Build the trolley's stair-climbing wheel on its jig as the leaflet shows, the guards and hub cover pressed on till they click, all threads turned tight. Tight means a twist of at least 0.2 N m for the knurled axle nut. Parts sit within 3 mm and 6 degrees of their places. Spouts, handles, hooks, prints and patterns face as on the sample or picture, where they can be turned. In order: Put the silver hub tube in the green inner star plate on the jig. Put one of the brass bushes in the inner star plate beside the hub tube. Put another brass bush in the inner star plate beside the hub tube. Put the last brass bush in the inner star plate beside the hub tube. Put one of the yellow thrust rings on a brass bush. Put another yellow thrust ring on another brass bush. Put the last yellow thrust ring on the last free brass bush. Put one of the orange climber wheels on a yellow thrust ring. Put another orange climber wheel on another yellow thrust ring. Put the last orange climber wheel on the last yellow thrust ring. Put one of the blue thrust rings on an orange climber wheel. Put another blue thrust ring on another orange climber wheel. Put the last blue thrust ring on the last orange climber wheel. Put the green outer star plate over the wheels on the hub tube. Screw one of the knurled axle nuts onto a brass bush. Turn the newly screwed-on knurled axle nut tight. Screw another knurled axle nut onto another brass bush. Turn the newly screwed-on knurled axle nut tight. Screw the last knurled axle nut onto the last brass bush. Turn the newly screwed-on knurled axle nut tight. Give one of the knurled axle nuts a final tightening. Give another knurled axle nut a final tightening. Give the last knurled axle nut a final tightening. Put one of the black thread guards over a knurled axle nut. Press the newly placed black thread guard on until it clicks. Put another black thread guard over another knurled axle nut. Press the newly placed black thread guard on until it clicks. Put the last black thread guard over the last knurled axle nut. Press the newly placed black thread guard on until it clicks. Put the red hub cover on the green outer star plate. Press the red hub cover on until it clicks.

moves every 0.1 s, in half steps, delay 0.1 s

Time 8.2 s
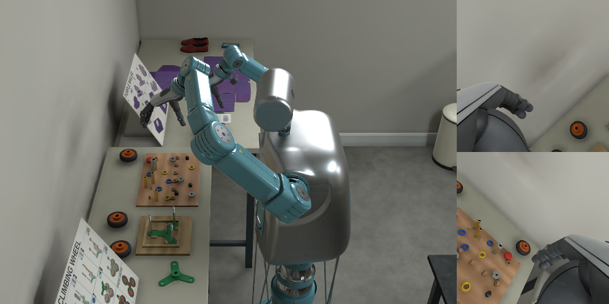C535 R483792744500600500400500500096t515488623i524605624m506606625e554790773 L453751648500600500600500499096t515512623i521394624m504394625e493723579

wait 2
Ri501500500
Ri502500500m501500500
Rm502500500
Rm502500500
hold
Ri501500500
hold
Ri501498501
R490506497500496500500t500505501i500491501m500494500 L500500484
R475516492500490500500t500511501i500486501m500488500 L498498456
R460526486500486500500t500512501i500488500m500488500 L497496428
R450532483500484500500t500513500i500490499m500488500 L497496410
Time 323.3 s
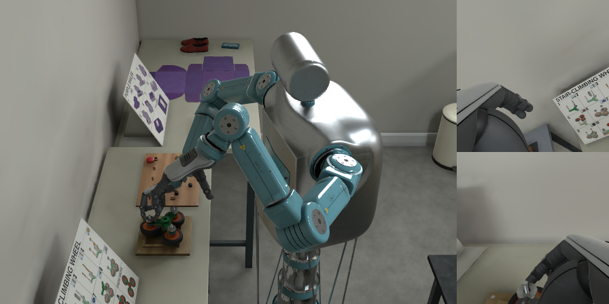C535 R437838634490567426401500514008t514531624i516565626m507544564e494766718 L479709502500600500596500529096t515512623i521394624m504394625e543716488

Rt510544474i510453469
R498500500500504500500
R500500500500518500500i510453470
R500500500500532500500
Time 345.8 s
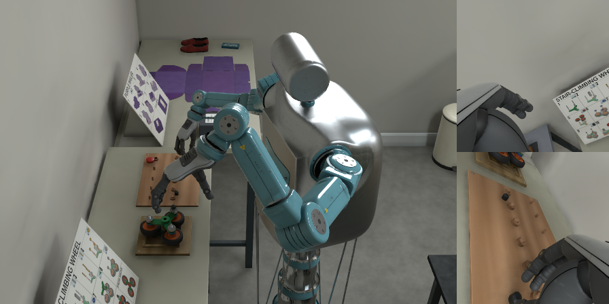C535 R462849746500600500429500430022t515528625i524566626m506565626e532780728 L479709502500600500596500529096t515512623i521394624m504394625e543716488

R500526500
R500518500
R500510500
hold
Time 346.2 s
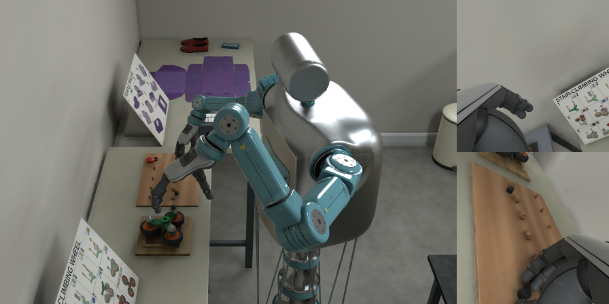C535 R462853746500600500429500430022t515528625i524566626m506565626e530781726 L479709502500600500596500529096t515512623i521394624m504394625e543716488

hold
Rt500505500i500494500m500494500
hold
Rt500505500i500493500m500494500
Rt500506500i500493500m500494500
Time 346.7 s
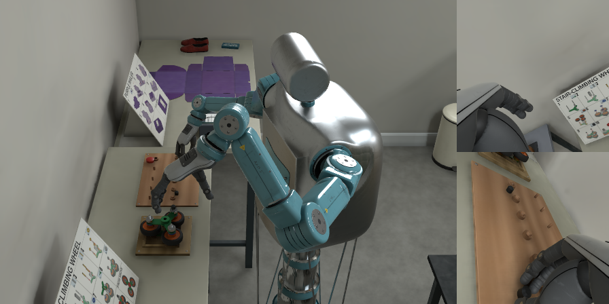C535 R462853746500600500429500430014t515531625i524560626m506560626e530781726 L479709502500600500596500529096t515512623i521394624m504394625e543716488

R500504498t500506500i500493500m500494500
Rt500507499i500493499m500494499
Rt500505499i499497499m500498499
R500504498500500500500t500510497i499497498m500497498
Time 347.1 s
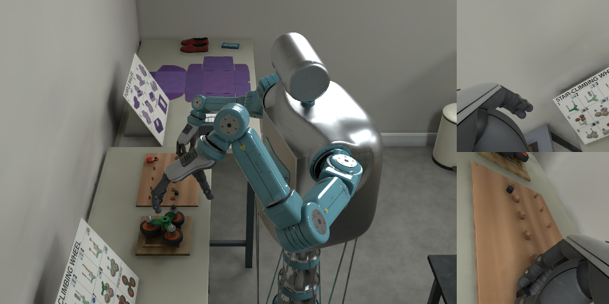C535 R462853746500600500429500430008t515532626i525555626m506555626e530781727 L479709502500600500596500529096t515512623i521394624m504394625e543716488

Rt501515495i498495498m500496497
Rt501517494i498493497m500494497
R502496498
R500480498i498492497
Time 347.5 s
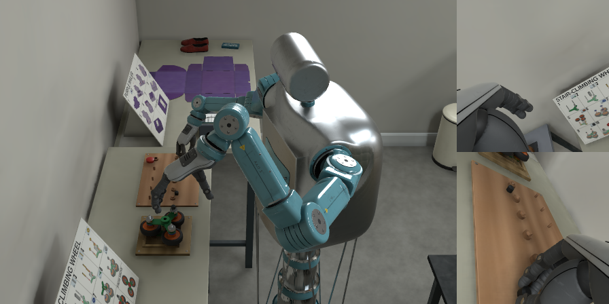C535 R462853745500600500429500430006t515535624i524556626m507556625e530781727 L479709502500600500596500529096t515512623i521394624m504394625e543716488

R497464484500498500500t502514496m499493497
R490456459500496500500
R485460431500494500500
R482464411500494500500
